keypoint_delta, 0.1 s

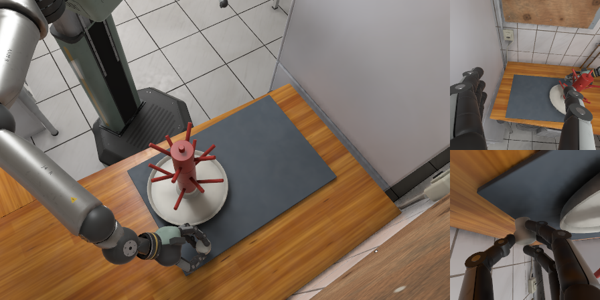R -32 907 155, 68 72 12, -17 0 99, 31, tips 0 -24 144, 23 9 148, 0 25 146, -23 2 144. L 77 533 670, 52 42 -75, -83 1 -56, 126, tips 0 76 145, 23 -74 147, 0 -74 147, -23 -74 147. Base. Camera 1846, 3 90 43, 100 -4 0

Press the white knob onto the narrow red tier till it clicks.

R501453501497499516502499487t500524490i500480490m500485496r500495499 L500500501499500499499499499 B500500500
